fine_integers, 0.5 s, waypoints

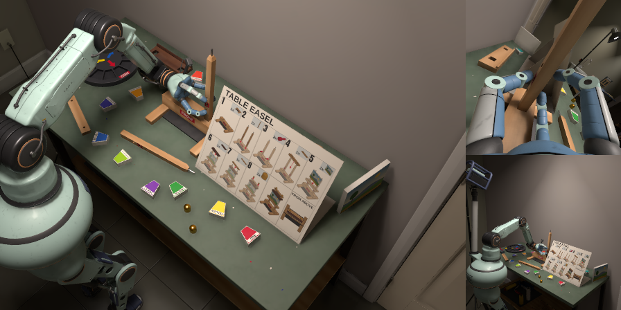R 530 -136 136, 3 -100 1, -99 -3 10, 42, tips 0 -28 146, 24 14 147, -29 13 147. Base. Camera -185 -900 1304, 43 39 -81, 67 -75 0
52980,-13649,13589,12705,-11144,11616,4204,0,-2776,14635,2404,1355,14669,-2895,1293,14722,0,0,0

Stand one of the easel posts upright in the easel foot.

53276,-13706,16030,12674,-11151,11616,3964,0,-2757,14631,2399,1338,14674,-2479,1301,14675,6,-4,0
